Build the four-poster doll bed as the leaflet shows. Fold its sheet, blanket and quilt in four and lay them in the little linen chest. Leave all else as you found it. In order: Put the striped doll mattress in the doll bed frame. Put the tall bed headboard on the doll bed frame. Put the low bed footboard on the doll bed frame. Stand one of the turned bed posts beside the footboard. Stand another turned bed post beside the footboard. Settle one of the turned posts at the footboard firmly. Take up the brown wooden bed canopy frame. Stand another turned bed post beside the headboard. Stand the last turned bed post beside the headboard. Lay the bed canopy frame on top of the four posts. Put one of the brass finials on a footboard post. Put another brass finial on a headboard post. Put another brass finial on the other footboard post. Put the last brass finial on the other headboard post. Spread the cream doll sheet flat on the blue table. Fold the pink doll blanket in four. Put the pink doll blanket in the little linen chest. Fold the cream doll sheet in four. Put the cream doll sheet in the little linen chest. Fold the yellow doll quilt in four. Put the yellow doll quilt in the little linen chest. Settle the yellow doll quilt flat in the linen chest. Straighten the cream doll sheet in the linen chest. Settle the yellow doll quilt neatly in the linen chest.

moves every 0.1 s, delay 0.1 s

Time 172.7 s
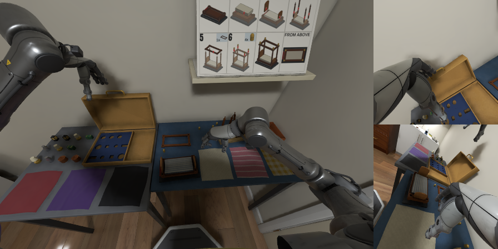C546 R531629334496600501405496530089t509495634i522607636m505593635r489543571e621615280 L411568365500600500506500400104t509510633i525388635m507387635r489387631e361569289 E496545

Rm501513499
Rm500508500
hold
Rm500501500
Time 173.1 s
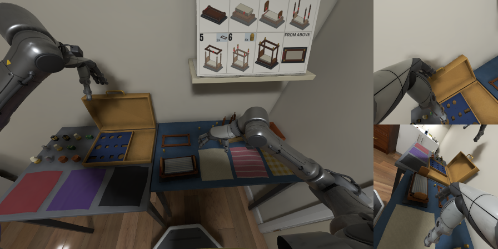C546 R531629334496600501405496530104t509490633i526612635m507613636r489543571e621615280 L411568365500600500506500400104t509510633i525388635m507387635r489387631e361569289 E496545

R503499500500501500500t500501501i500499501m500499500
R510499503500504500500
R518500506500507500500t500503501i500497501m500497500
R525500509500510500500t500503501i500496501m500498500
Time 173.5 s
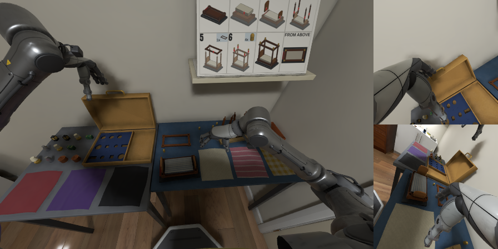C546 R535629336496600501406496534104t509491633i526611635m507611635r489543571e623615278 L411568365500600500506500400104t509510633i525388635m507387635r489387631e361569288 E496545

R530500511499513499500t500499500i500499500m501500500
R534500513499515499500t500501500i500498500m500497500
R535500514500515499500t500503500i500496500m500495500e510498484
R536500514500515499500t501505500
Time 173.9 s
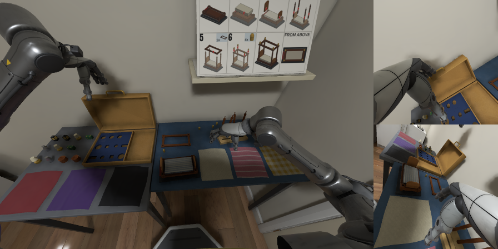C546 R548630341497600501415497552097t509494634i525606636m507608635r489543571e628613271 L411568365500600500506500400104t509510633i525388635m507387635r489387631e361569289 E496545

R537500514500516499500t501504500i500497500m500495500
R537500514500516499500t501504500i500498500
R537500514500516499500i500499500m500498500
R537500514500516499500t500499500i500501500
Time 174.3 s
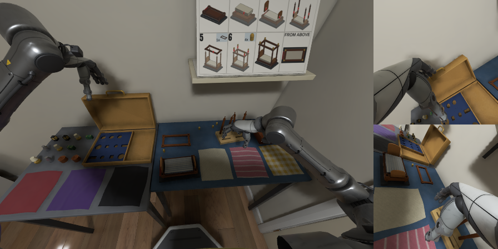C546 R563630347498600501428498570087t510499634i525603636m507603635r489543571e632611264 L411568365500600500506500400104t509510633i525388635m507387635r489387631e361569289 E496545

R536500514500515499500t500502500i500498500m500496500
R536500514500515499500t501504500m500495500e502500493
R536500514500515499500i500497500m500495500
R537500514500516499500t501504500i500497500m500496500
